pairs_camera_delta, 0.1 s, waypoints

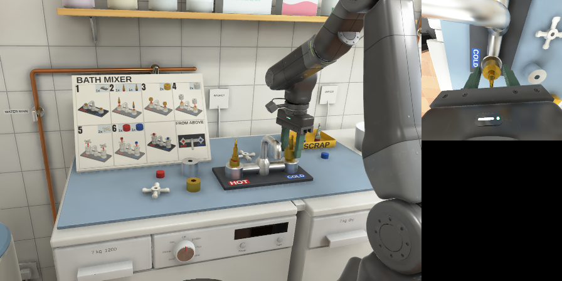R 244 30 1021, -3 93 36, -47 -33 82, 50. Base. Camera 471, 3 -93 -36

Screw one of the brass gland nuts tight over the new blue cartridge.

position x=+0 y=+0 z=+0 rotation rx=+0.4 ry=-14.0 rz=-5.4 | base forward=+0 left=+0 turn_left=+0.0
